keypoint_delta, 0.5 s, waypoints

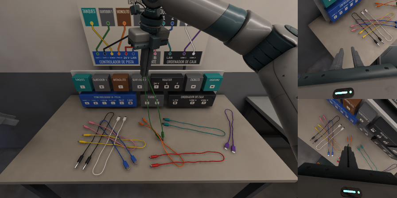R -19 211 473, -14 97 21, 84 0 54, 2. L -559 369 358, 32 82 47, 83 0 -56, 30. Base. Head 0 36. Camera 590, 0 59 81, 100 0 0

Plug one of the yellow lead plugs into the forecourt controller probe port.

R512381499504500504497500499 L500500500 B500500500
